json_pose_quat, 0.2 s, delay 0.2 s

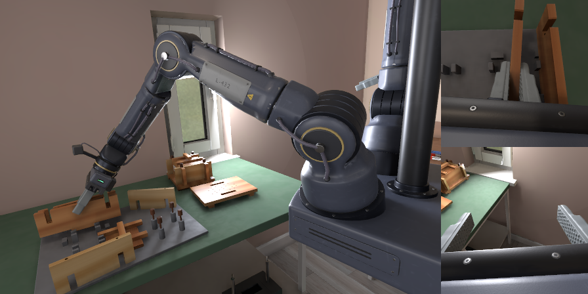R 233 -408 344, 91 21 -36, 25 -96 8, 110. L 592 553 86, 15 64 -75, 97 -24 0, 11. Base. Camera -144 626 376, 75 -61 -24, -64 -76 -8
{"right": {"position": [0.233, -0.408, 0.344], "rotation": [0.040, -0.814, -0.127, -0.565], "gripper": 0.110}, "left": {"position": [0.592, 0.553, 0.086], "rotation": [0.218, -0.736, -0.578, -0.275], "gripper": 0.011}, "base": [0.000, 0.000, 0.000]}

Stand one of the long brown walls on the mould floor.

{"right": {"rotation": [0.040, -0.814, -0.127, -0.566]}, "left": {"position": [0.592, 0.553, 0.154], "rotation": [0.217, -0.736, -0.579, -0.276], "gripper": 0.000}}
